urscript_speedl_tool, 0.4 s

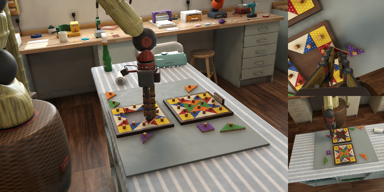R -15 515 963, 0 100 -2, -13 -2 -99, 8. Base. Camera 597, -3 42 91, 100 7 0

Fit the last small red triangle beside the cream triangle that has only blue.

speedl(in_tool([-0.021, -0.242, 0.004, 0.02, 0.00, -0.08]), a=5)
rq_move(255)
set_base([0.000, 0.000, 0.000])
